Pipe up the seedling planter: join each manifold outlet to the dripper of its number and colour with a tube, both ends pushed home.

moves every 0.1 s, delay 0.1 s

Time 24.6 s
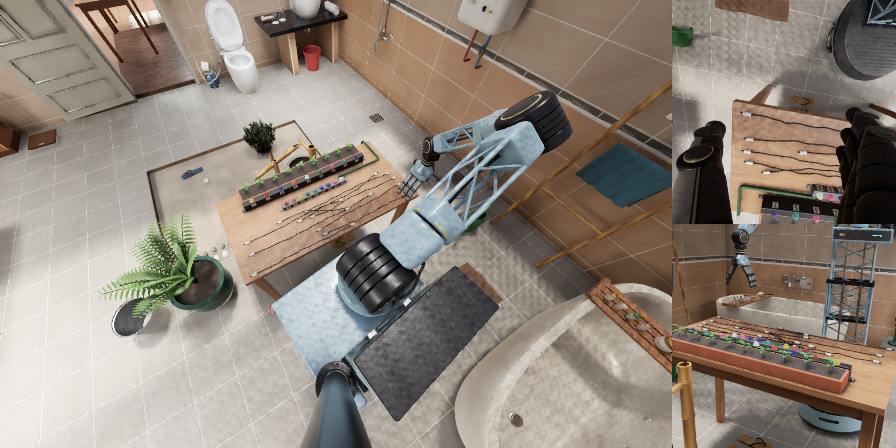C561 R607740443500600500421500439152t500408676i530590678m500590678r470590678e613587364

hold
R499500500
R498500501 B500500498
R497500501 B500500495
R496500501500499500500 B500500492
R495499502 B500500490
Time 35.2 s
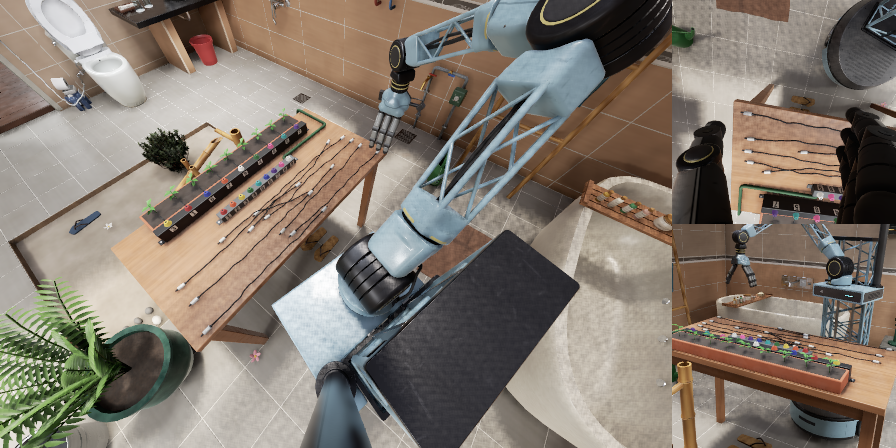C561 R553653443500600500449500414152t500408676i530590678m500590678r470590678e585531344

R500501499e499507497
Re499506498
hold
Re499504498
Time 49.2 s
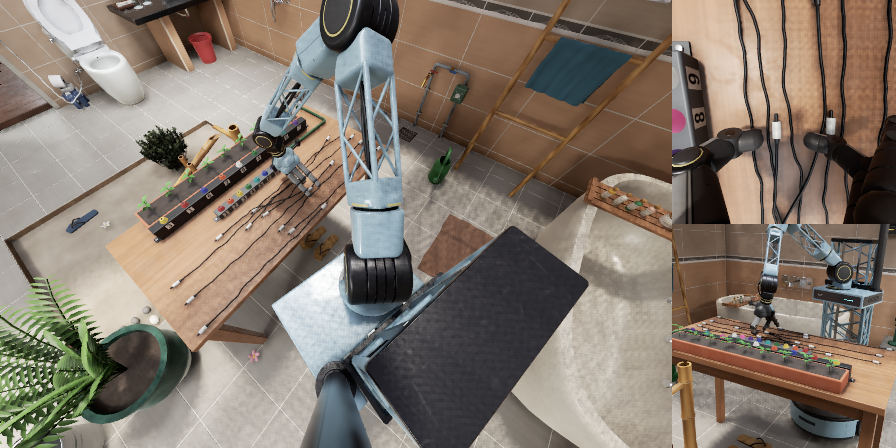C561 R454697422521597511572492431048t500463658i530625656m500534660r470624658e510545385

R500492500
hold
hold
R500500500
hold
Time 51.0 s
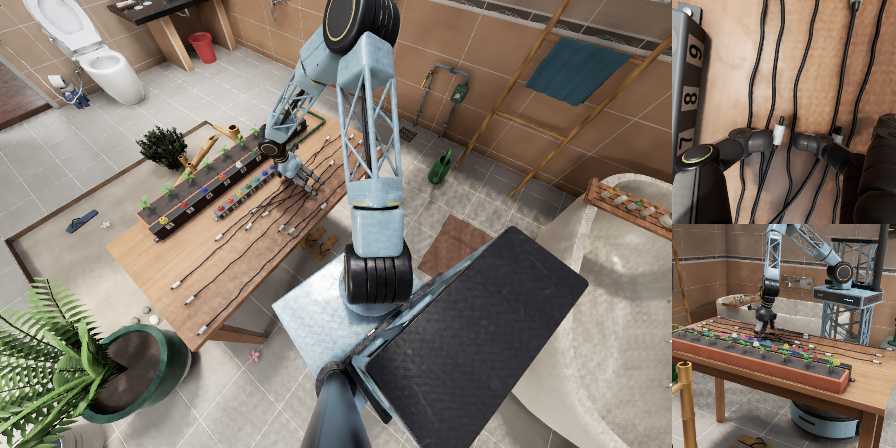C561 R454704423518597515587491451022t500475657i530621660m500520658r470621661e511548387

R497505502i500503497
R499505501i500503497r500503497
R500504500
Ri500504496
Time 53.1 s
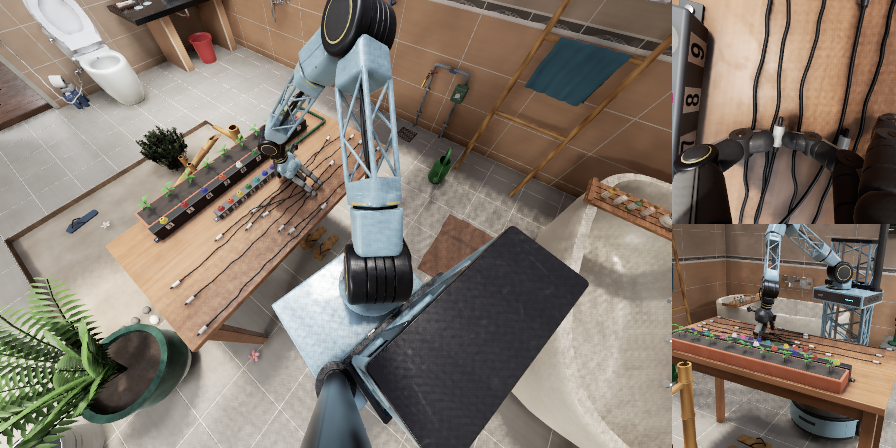C561 R453706424518597515587492451008t500476656i530621661m500507661r470625657e510549388

Rt500516494i500500499m500479484r500493506
Rt500524488i500497503m500468471r500493506
Rt500526486i500494504m500465468r500492506
R501502499t500526485i500494504m500464468r500492506
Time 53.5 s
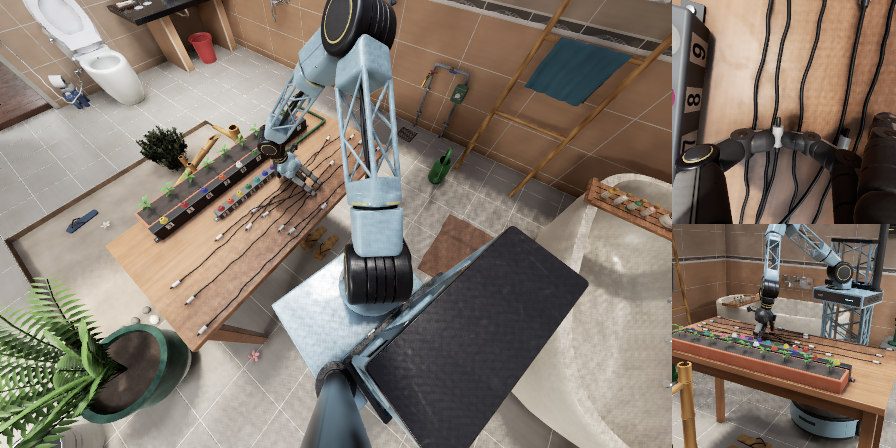C561 R453705424518597515587492451006t500477657i530617664m500506661r470619662e510549388

R501500499t500526484i500493505m500463467r500492506
R502497499t500527484i500492505m500462466r500492505
R502493499t500527483i500492505m500462465r500492505
R501488500t500528482i500493504m500461464r500492505
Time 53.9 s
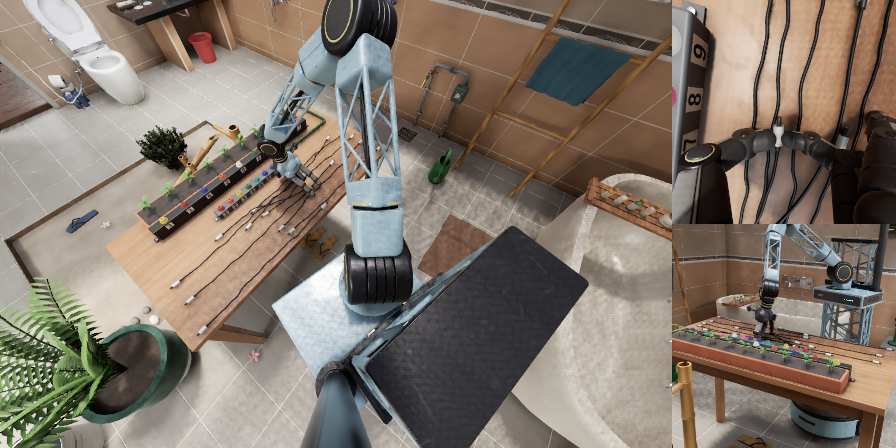C561 R453704423518597515587492451005t500479658i530608670m500507662r470609669e510549387

R500482500i500493504r500492505
R500479500i500494503r500492504
R500480500i500495503r500493504
R499484500i500496502m500460462r500494503
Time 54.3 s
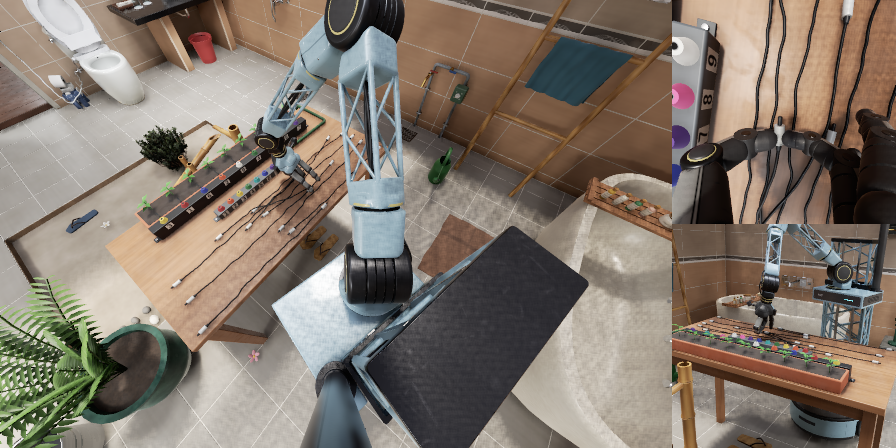C561 R453697423518597515587491451005t500480659i530600674m500507663r470600674e512545384

R500491500
hold
hold
Ri500498500r500499500
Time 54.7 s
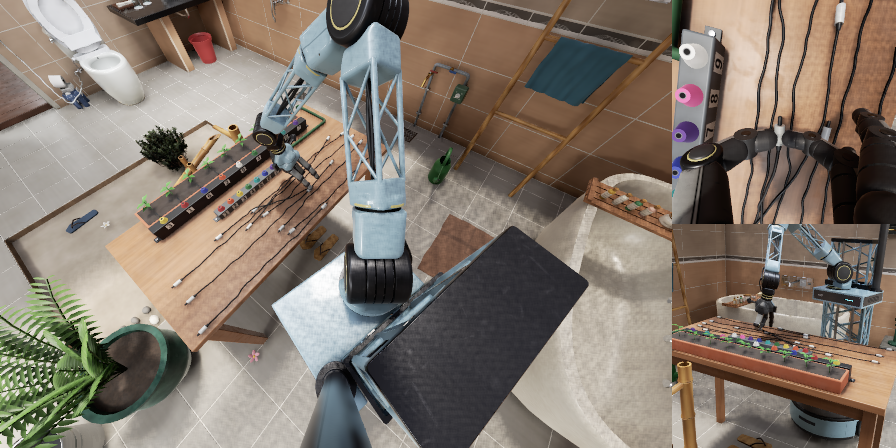C561 R453694423518597515587491451005t500480659i530597676m500507663r470595676e513542382

hold
R499500501500501500500
R496501504500506500500
R494502507500512500500e494509507
R492503508500516500500e492511508
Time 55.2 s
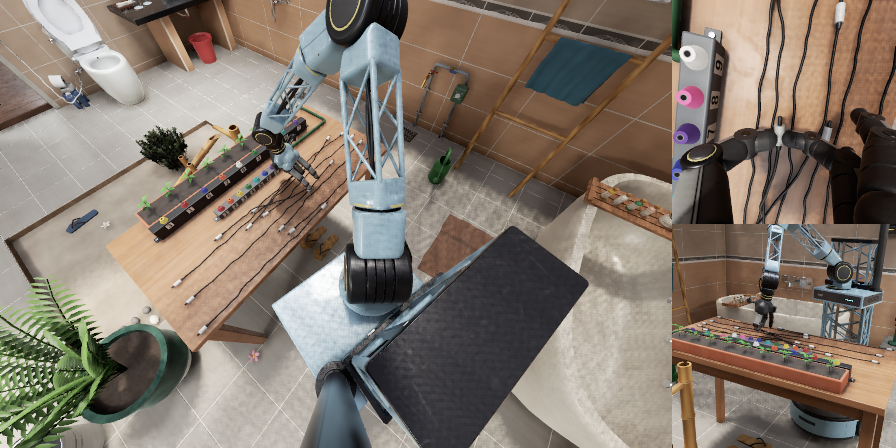C561 R452694424519597515585491448005t500480659i530595676m500507663r470594676e512543383

R492504509500516500500e491511508
R492508508500514500500
R494512507500512500500
R497514504500508500500
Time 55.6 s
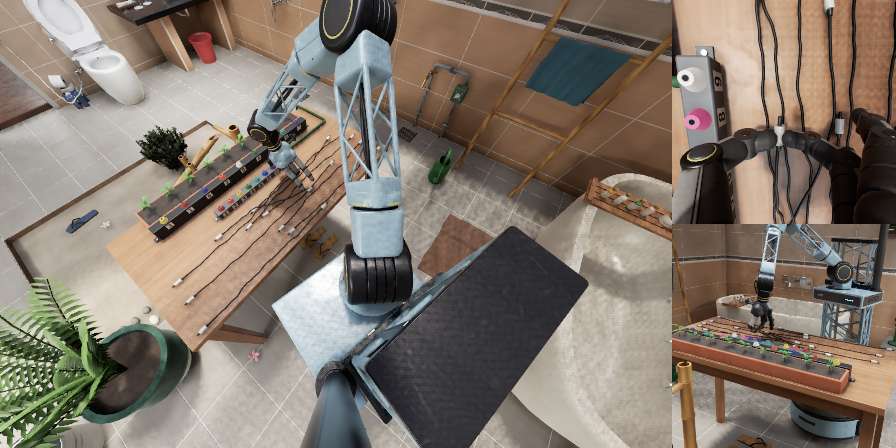C561 R449696427522597510571491431005t500480659i530595676m500507663r470594676e509547387

R498514501
R500513500501500500500
R500510500
R500507499t500528481i500499501
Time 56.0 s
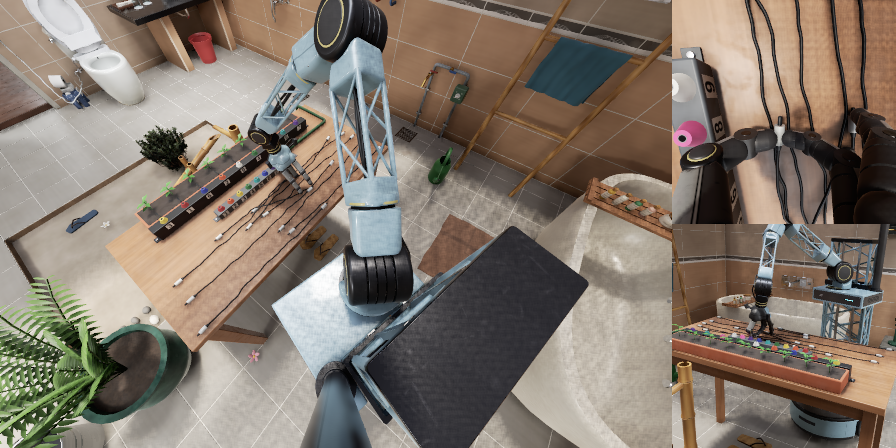C561 R448702428523597509566491426005t500480659i530595676m500507663r470594676e506552389

R500505499
R500505499
hold
hold
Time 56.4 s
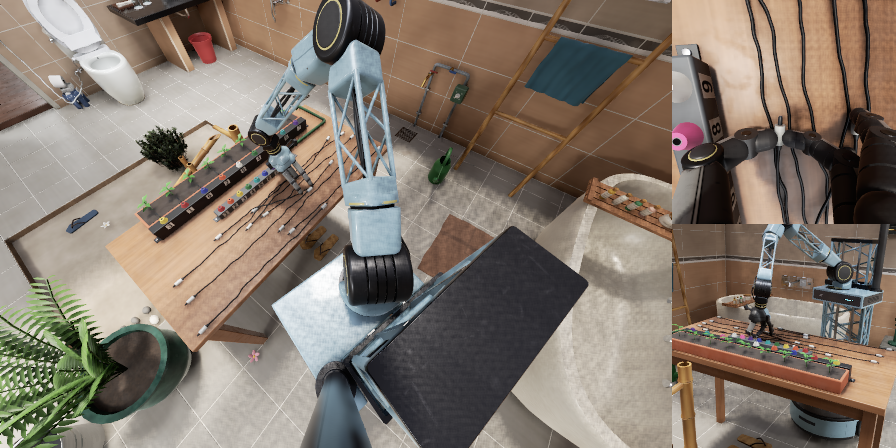C561 R448703429523597507566490426004t500480660i530595676m500508663r470595676e505553390

hold
Rt500527482i500501499m500461464r500501500
Rt500518489i500511495m500475477r500510495
Rt500503495i500524486m500499492r500520489
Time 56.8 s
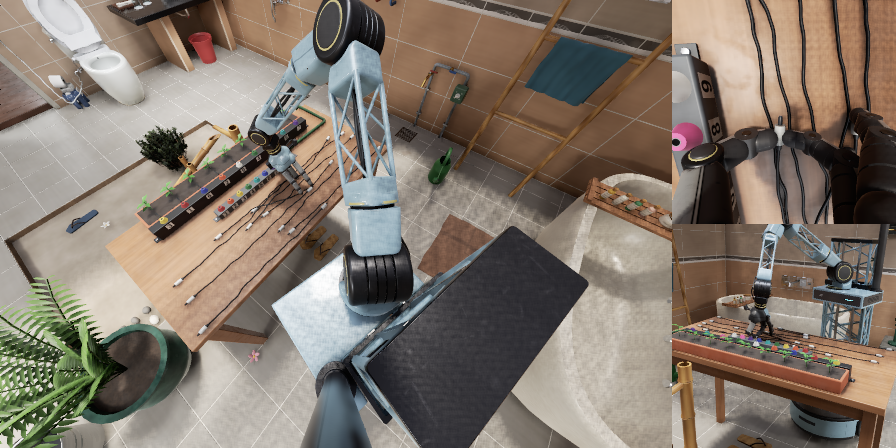C561 R448703429524597507567489426004t500480660i530594676m500508664r470595676e505553390

Rt500495498i500522486m500515496r500524486
Rt500493499i500519486m500516497r500520486
Rt500492500i500511491m500516500r500513490
Rt500496500i500507494m500507501
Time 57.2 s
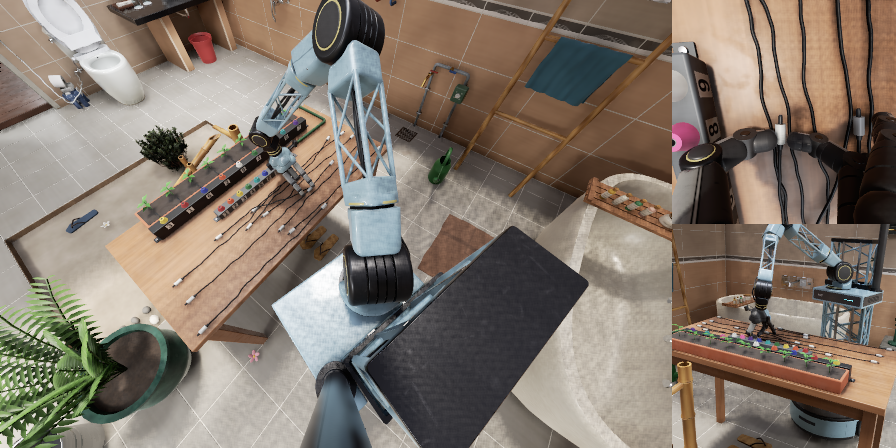C561 R448704428523597508566491426016t500478657i530618663m500518659r470619662e505553390

Rt500499500m500501501
hold
hold
hold
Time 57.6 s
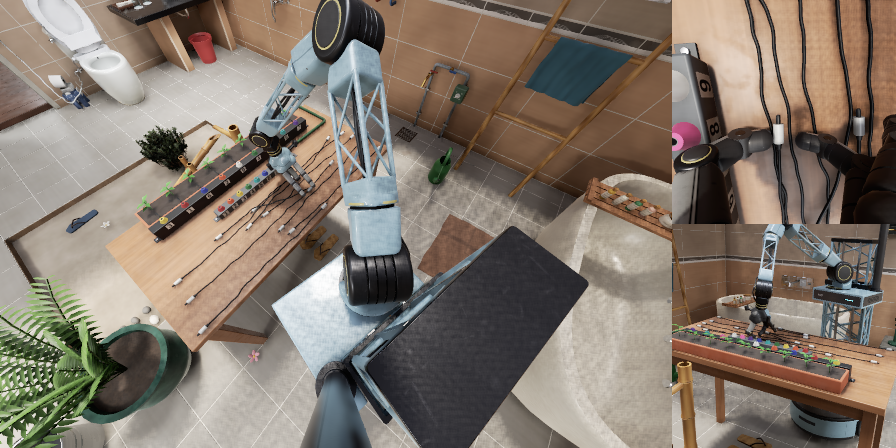C561 R448704428522597509566491426026t500474658i530624657m500524660r470625657e505553390

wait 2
R500498500
R500496500
R500491500
R500487500
R500484500
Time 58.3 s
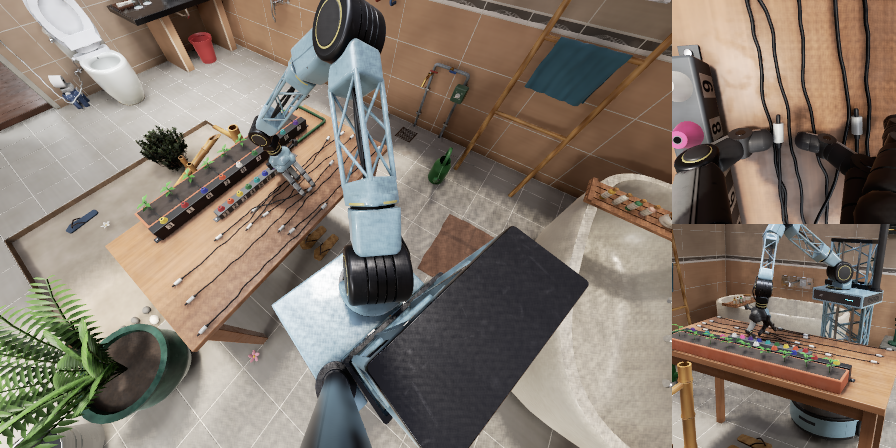C561 R448702428522597509567492426026t500474658i530624657m500524660r470625657e506551389

R500483500
R501485500
R501489500
R500494500
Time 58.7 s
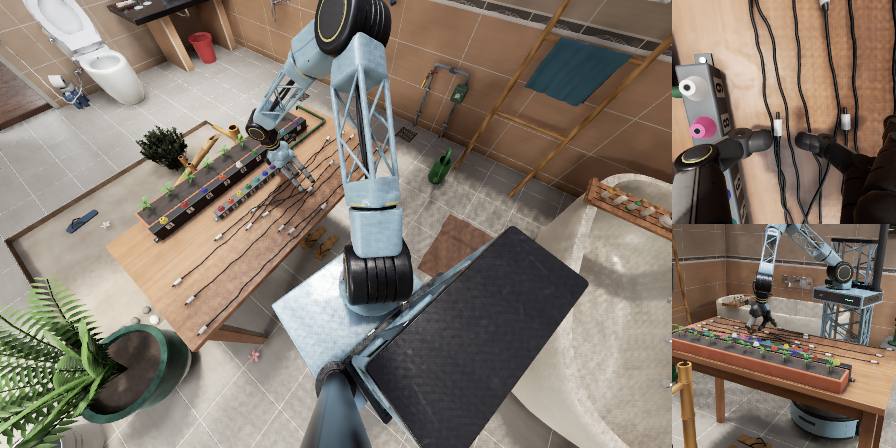C561 R448696428522597509567492426026t500474658i530624657m500524660r470625657e507547386

hold
hold
R508493512501503501500
R516487526503505501500t500496500m500504500e515497499
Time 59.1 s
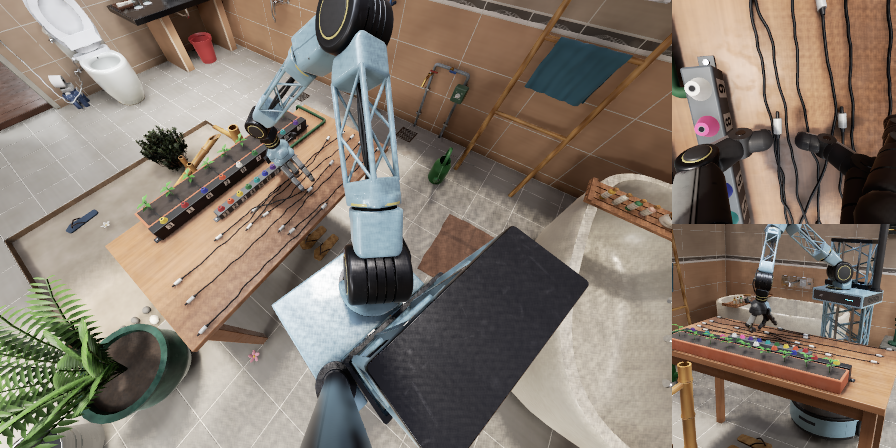C561 R448694428522597509566492426026t500474658i530624657m500524660r470625657e508547386

R526487541503508502500t500493500m500507500
R531493551502509502500t500489500m500510500
R534497557500508500500t500491501m500508500
R535498558499505498500
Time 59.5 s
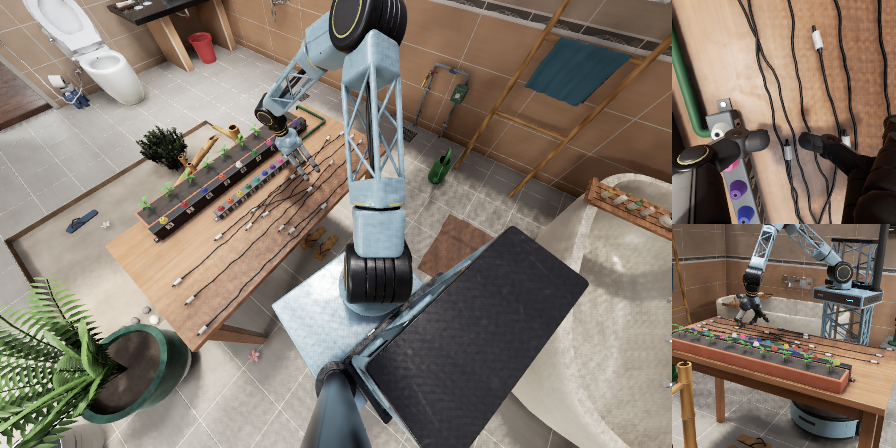C561 R458690444521597510559495419037t500469657i530624657m500529660r470625657e515547387

R534499558498502498500t500497500e517526519
R534500557497501499500t500499500e517529519
R535501557498500500500e515530518
R534502556499498500500e512530516
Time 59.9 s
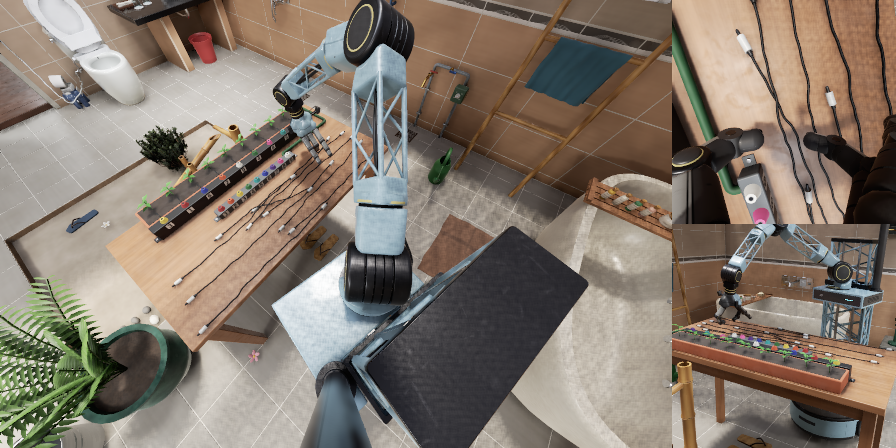C561 R472689467523597505555491417048t500463658i530624657m500534660r470625657e522558394

R531503552501497500500e510528515
R529505549502497500500e511529514
R523508540e518534514
R517512529502498499500e523539514
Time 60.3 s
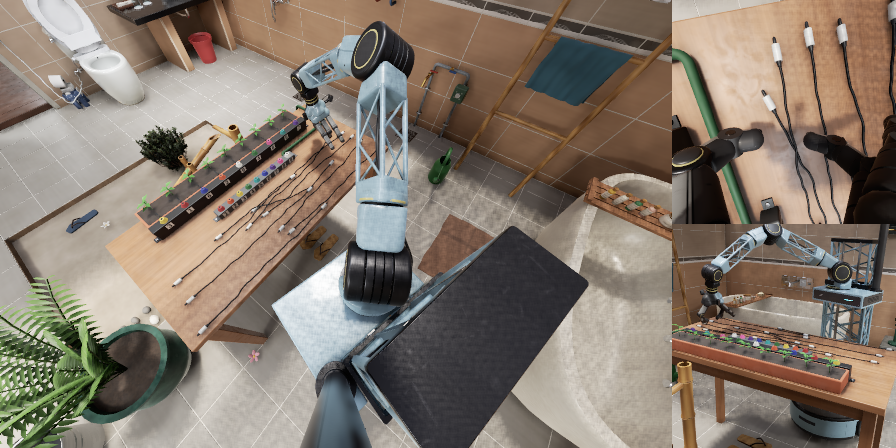C561 R485691490523597504557490419048t500463658i530624657m500534660r470625657e527571401

R510512516e518529510
R503506506e509513504
Re502501500
hold
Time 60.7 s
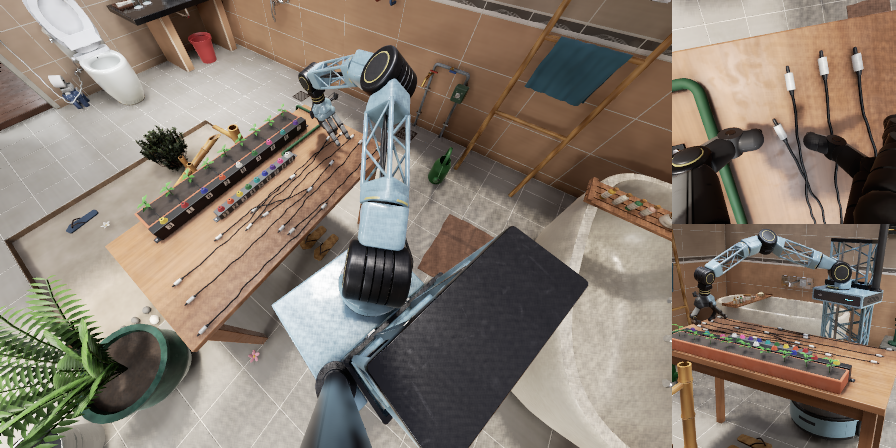C561 R490695498523597505558490419048t500463658i530624657m500534660r470625657e534583405

hold
R506495502501501500500
R516487506501503500500
R531486512501506500500
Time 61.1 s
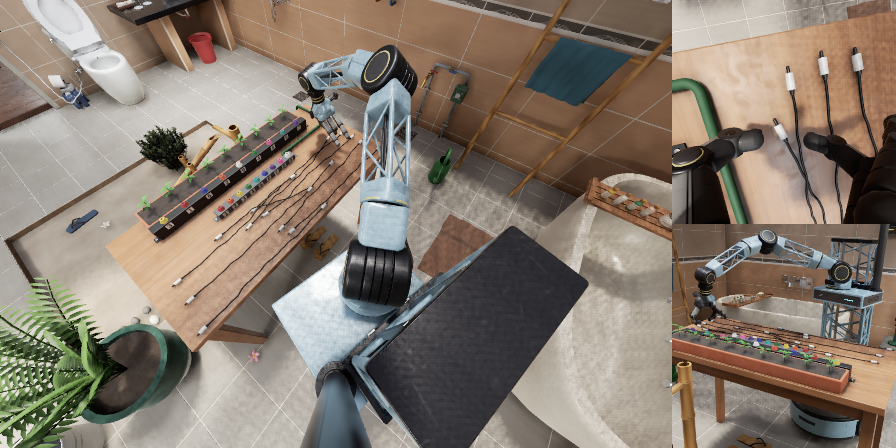C561 R491694498524597506558491419048t500463658i530624657m500534660r470625657e535582405

R543493518500510500500e517509500
R542505517500510501500e517517504
R531513512500507501500e511517505
R514512506500504500500e504512503
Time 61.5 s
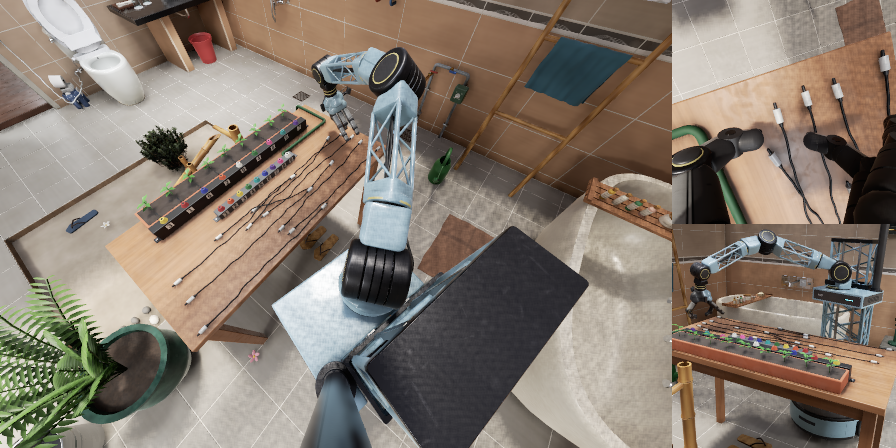C561 R506691504524597504548492413048t500463658i530624657m500534660r470625657e540585405

R504506502
hold
hold
R500499500
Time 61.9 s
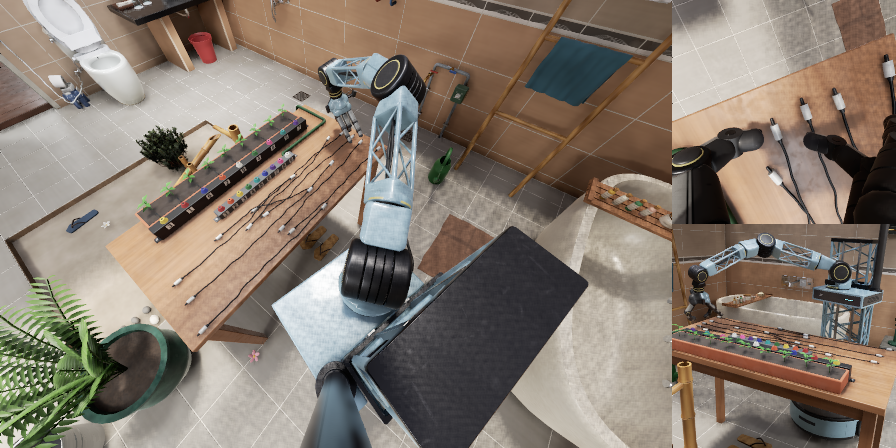C561 R510695506524597503545492411048t500463658i530624657m500534660r470625657e541588406

hold
R500501500500499500500t500502500m500498500
R497507500500496500500t500505500m500495500e512516502
R496513501500494500500t500508500m500495500e525536504
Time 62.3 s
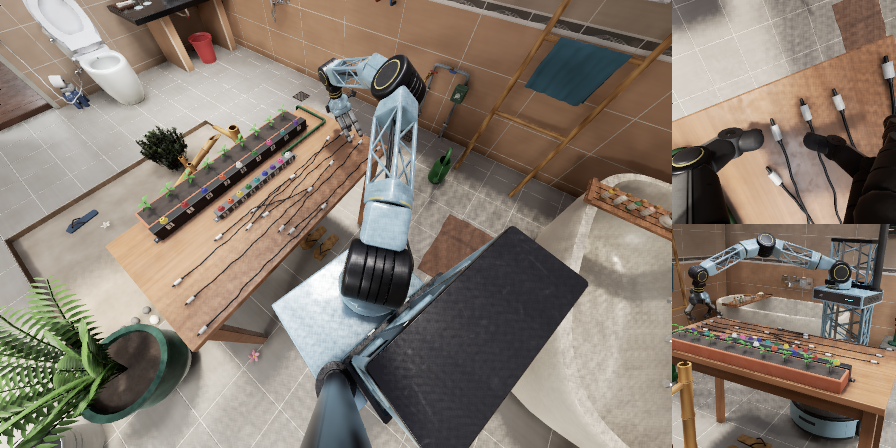C561 R510695506524597503546492412047t500464658i530624657m500534660r470625657e542588406

R495517500499493500500t500509500m500495500e529551505
R496514500500495500500t500506500m500495500e528557504
R499508500501497500500t500501500m500498500e523550502
R502504501t500505497i500497503m500489495r500498502e513529500
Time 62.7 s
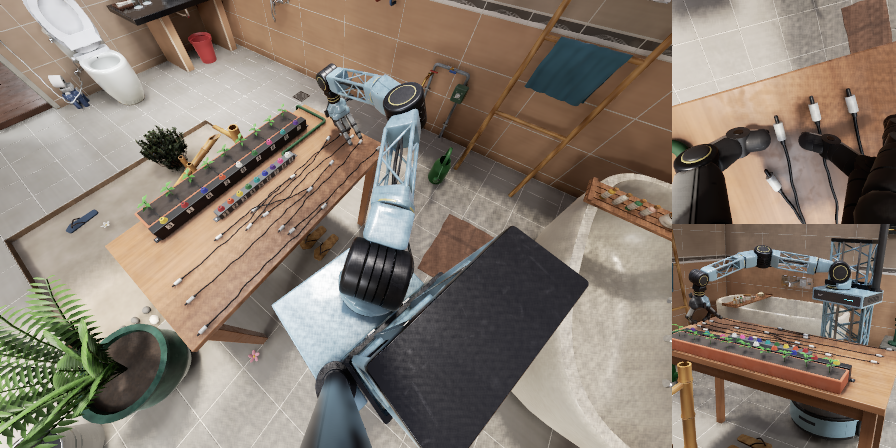C561 R508700506523597505553491416032t500472658i530624657m500527660r470625657e552606408

Rt500499500i500501500m500498500r500499500
Rt500500499i500501500m500497499
Rt500507497i500496503m500489496r500498502
Rt500500501i500499500m500502501r500504497
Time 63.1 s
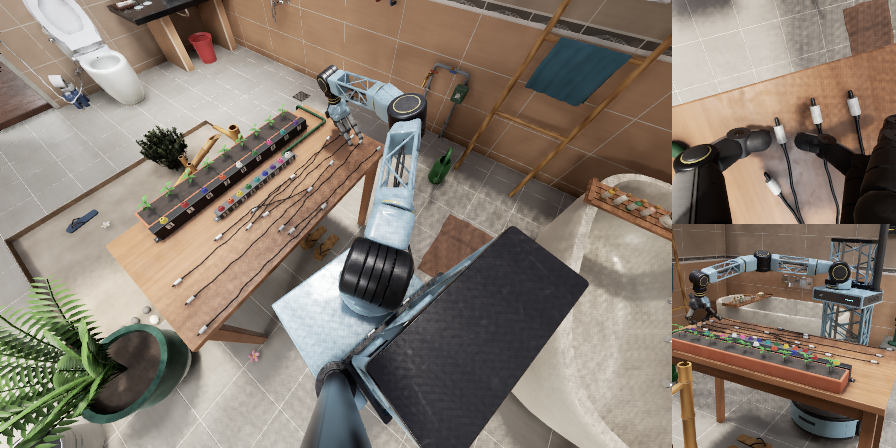C561 R508701506523597505554492416027t500473657i530625657m500523659r470620661e555613408

Rt500500501i500501499
R500499500t500496502
R500495500t500494501m500508502
R500491499t500491500m500509500r500503497e503500499
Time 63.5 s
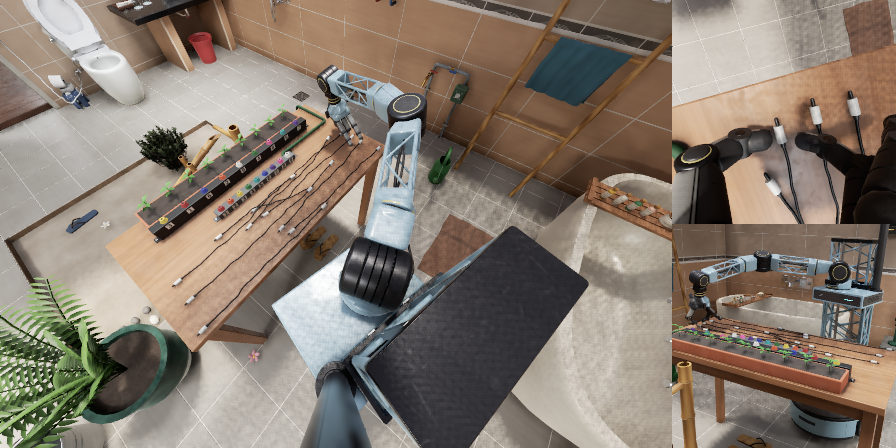C561 R508701506523597505554492416028t500473658i530625657m500524660r470622659e555613408

R500486499t500491501m500510500
R500487499
R500491500t500496500
R500497500m500501500r500504496
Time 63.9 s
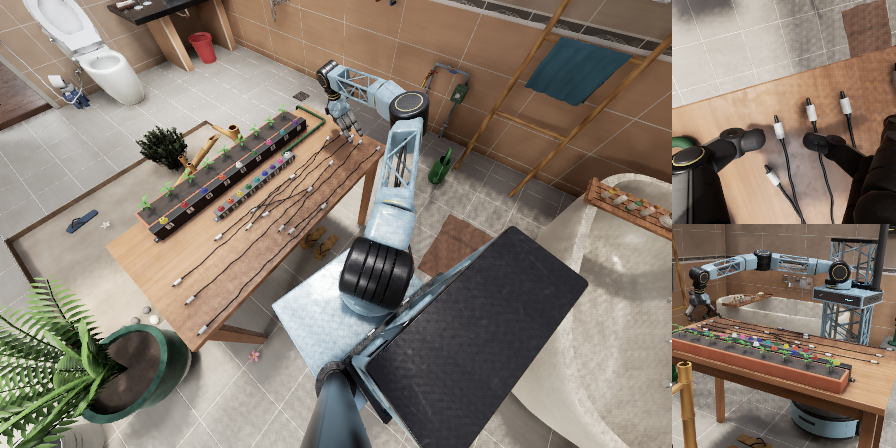C561 R508696506523597506554492416046t500465658i530625657m500534660r470622659e556612407

hold
hold
R500507500500502500500t500501500m500498500r500503498
R499515500500504500500t500504500m500495500
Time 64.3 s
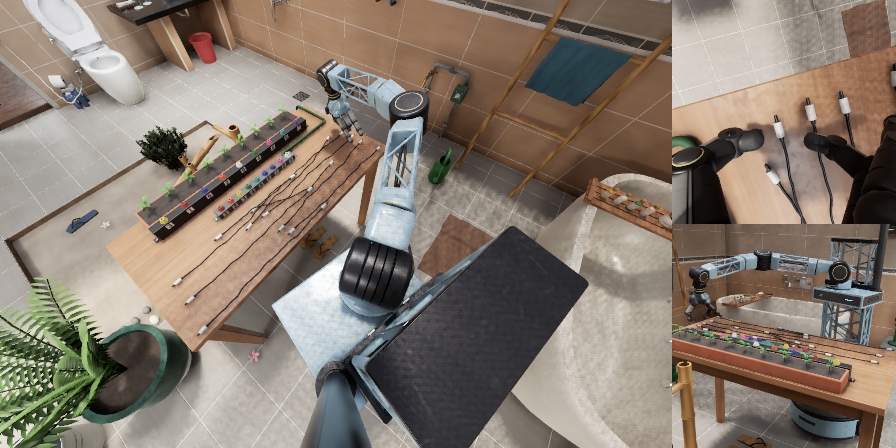C561 R508695506523597505554492416048t500464658i530625657m500535660r470622659e556611407

R498520501500504500500
R498519501500504500500m500495500
R499516500t500505500m500495500
R499514500t500505500m500495500
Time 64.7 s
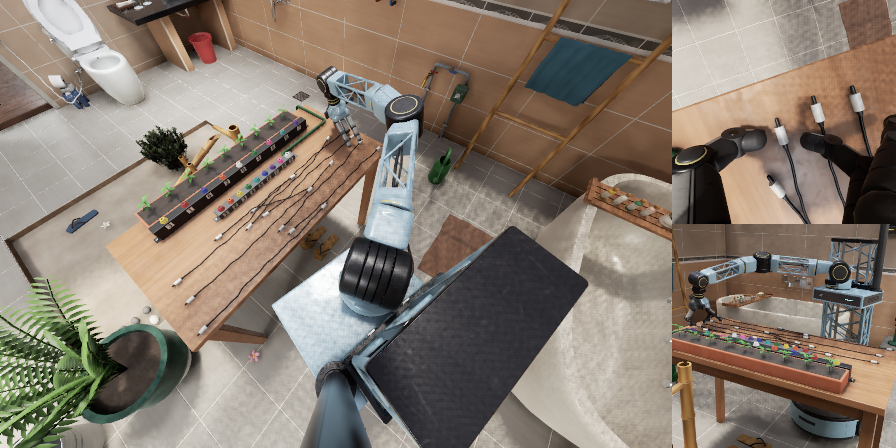C561 R508703506523597504549492413039t500467658i530625657m500529660r470624657e553615408

R500508500t500505500
Rt500502499i500499501m500497499r500499501
Rt500506497i500494505m500489495r500494505
R500500499t500511495i500493506m500481491r500493506
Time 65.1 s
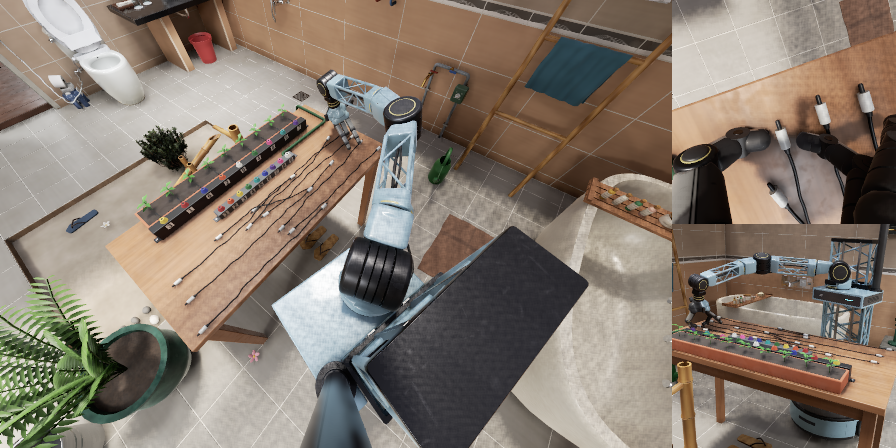C561 R508706507523597504549492413030t500472657i530624657m500525659r470624657e553616409

Ri500493506r500492506
R500502500t500497502i500504496m500509504r500504496
R500503500t500493504m500516508
R500503500t500492504m500518508
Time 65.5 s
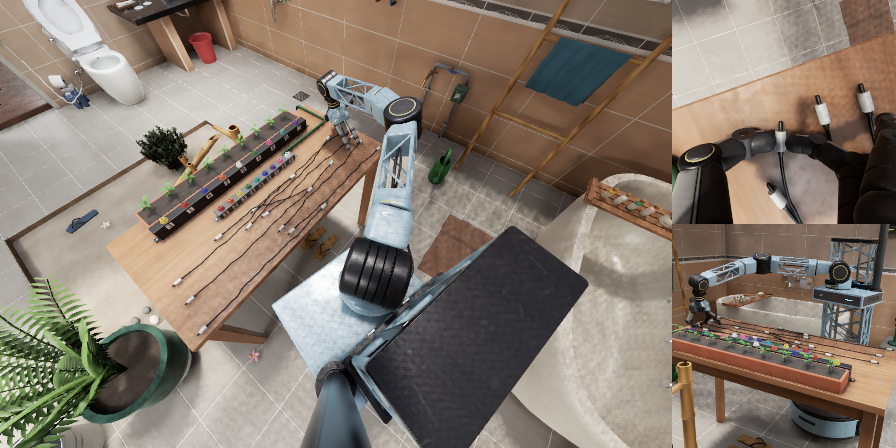C561 R508707506523597504549492413015t500477656i530620661m500516656r470620661e553616409

Rm500507503r500503498
Rm500501500
Rm500498499
Rt500502502m500497499
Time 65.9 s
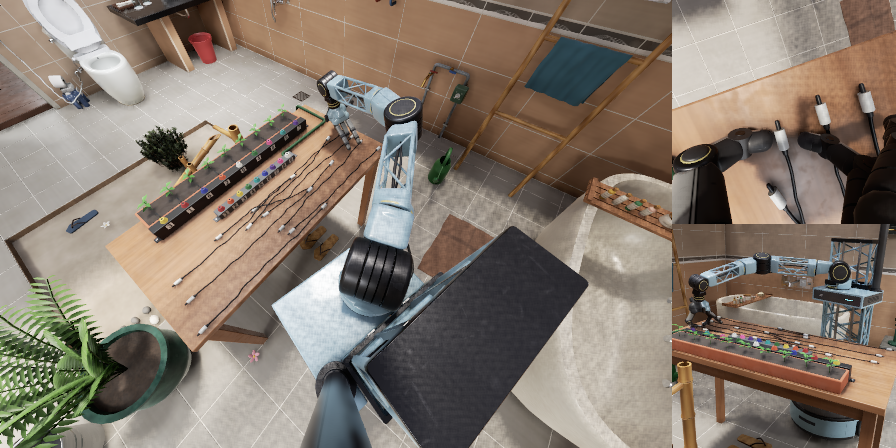C561 R508707506523597504549492413029t500474656i530624657m500527661r470625657e553617409

Rt500504502m500495500
Rm500495500
Rt500503501m500495500
Rt500502501m500495500
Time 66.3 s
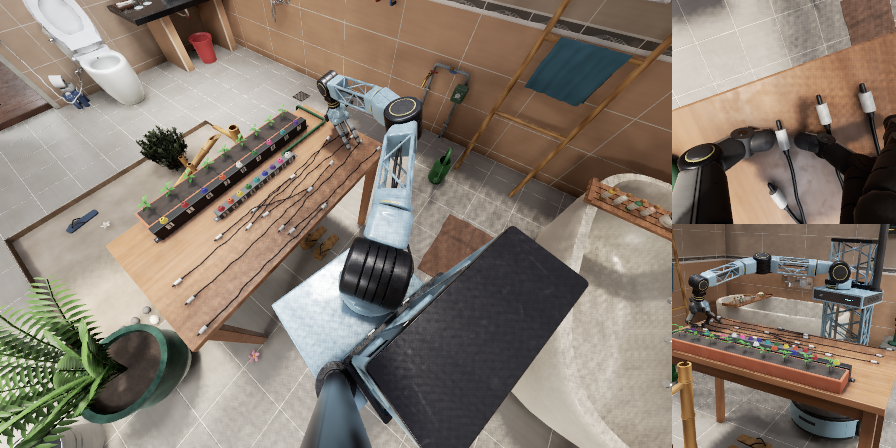C561 R508706507523597504549492413022t500477657i530624657m500522660r470625657e553616409

Rt500502501m500495500
Rt500502501m500495500
Rt500503500m500495500
Rt500503500m500495500
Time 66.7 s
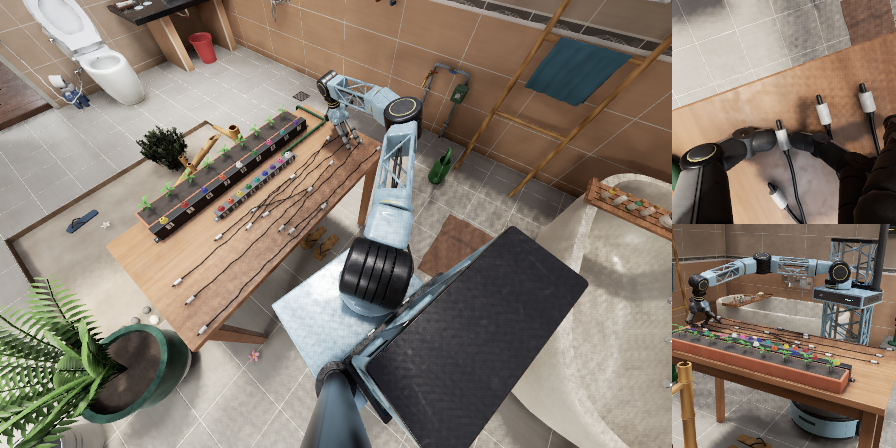C561 R507706507523597504549492413014t500479658i530624657m500516660r470625657e553616409

Rt500504500m500495500
Rt500502499i500499501m500494497r500499501
Rt500511494i500497503m500480487r500494505
Rt500519487i500494505m500469475r500493506
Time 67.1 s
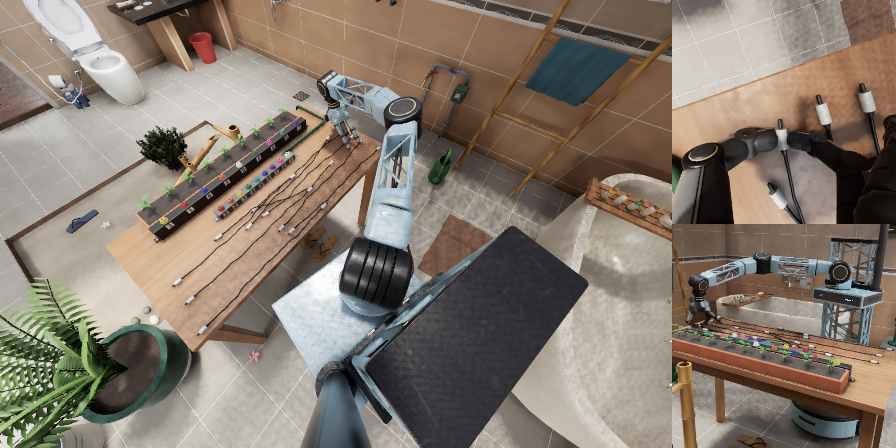C561 R507707507523597504549492413009t500481657i530624657m500513660r470624657e553616409

Rt500522485i500492506m500468474r500492506
Rt500523485i500492506m500467474r500492506
R500499500t500523486i500492506r500492506
R500497500i500492505m500466474r500492505
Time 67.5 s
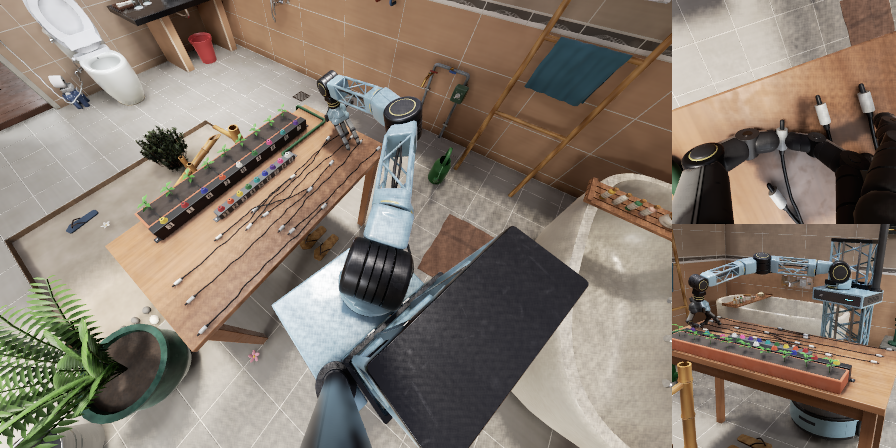C561 R508706507523597504549492413006t500482656i530616664m500511658r470615665e553616409

R500492500i500492505r500492505
R500488500t500520486i500492505m500467474r500492505e501497500
R497485501500499499500t500518488i500493504m500469478r500492505
R494485503500498500500t500515490i500492505m500474482r500492505
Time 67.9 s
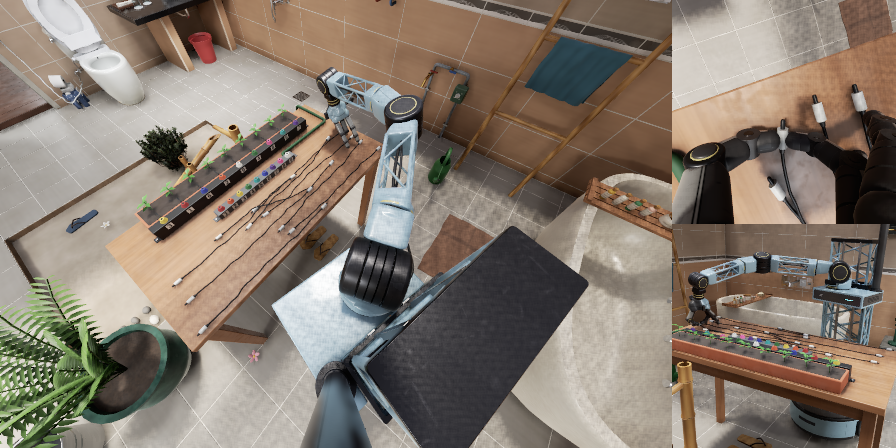C561 R508703506523597504549492413005t500483657i530606670m500512659r470606671e553615408

R490486505500496500500t500512492i500492504m500478486r500491504e492497502
R493491503500496500500t500509495i500492504m500483490r500491504e496501501
Rt500511493i500493504m500481488r500494503
Ri500495503r500496502
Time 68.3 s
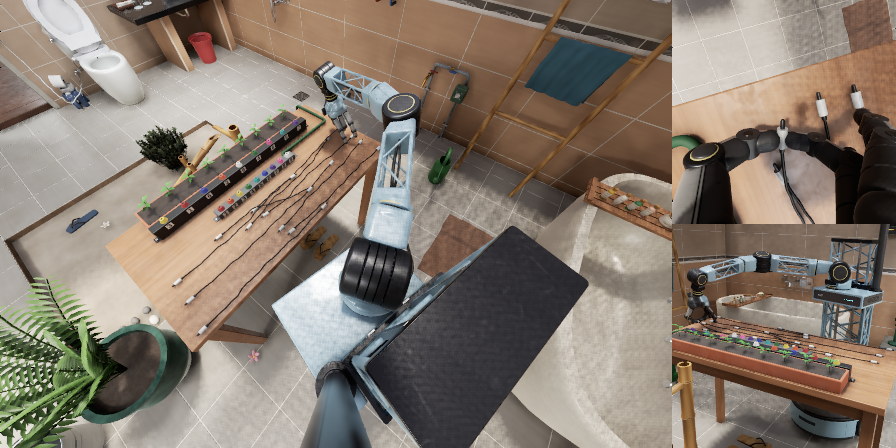C561 R505698508523597505553491416005t500483657i530597675m500511660r470595676e551614409

Rt500510494m500483490
Rr500499500
R498500501500501500500r500501499
R490499504500503500500
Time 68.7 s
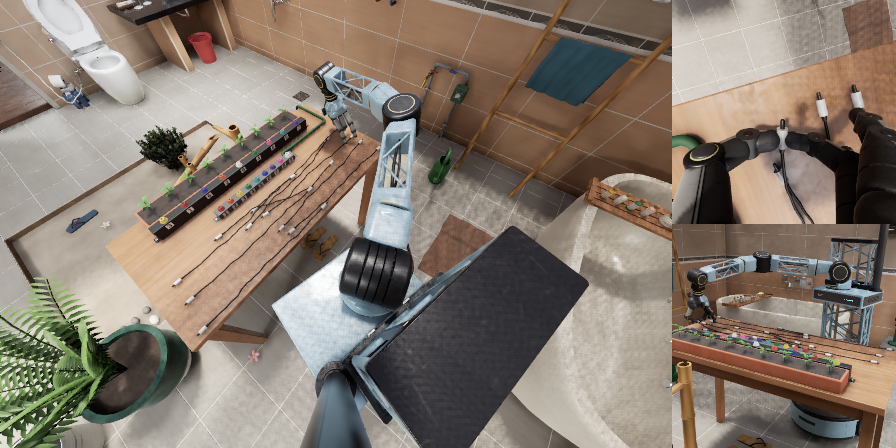C561 R505698508523597505553491416005t500483657i530593677m500511660r470593677e551614409

R480499507500506500500
R474498509500507499500i500501499
R475499509500507499500
R477502508501506500500
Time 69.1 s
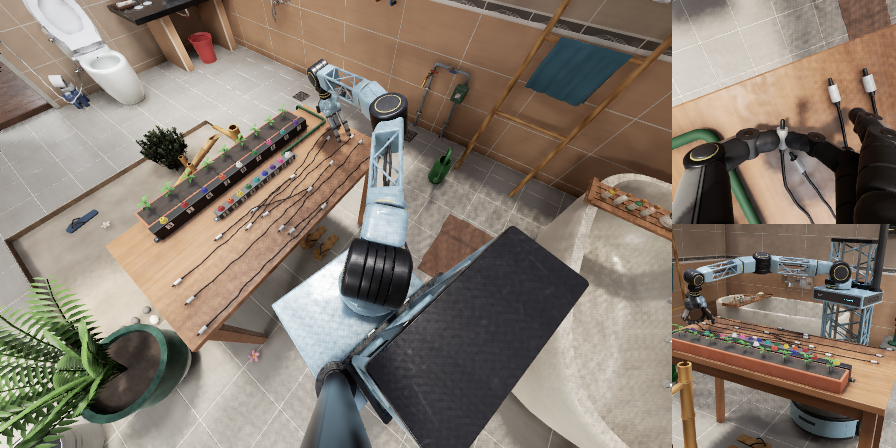C561 R497698511524597503546491412005t500483657i530593677m500511660r470594676e541615411

R481508507501506500500
R488512504
R495515502e494513500
R501513500
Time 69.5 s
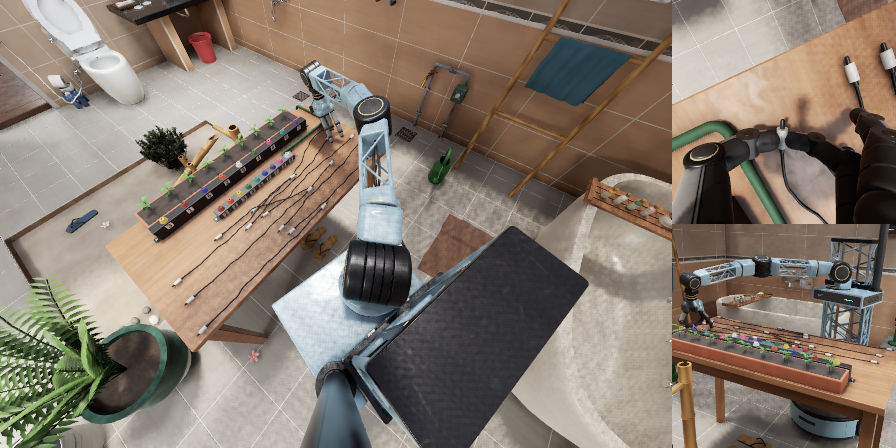C561 R490701513524597501540491409005t500483657i530594676m500511660r470594676e530618412

R501511500
R500507500t500511493m500481488
R500507500t500514491m500478485
Rt500516490m500474482
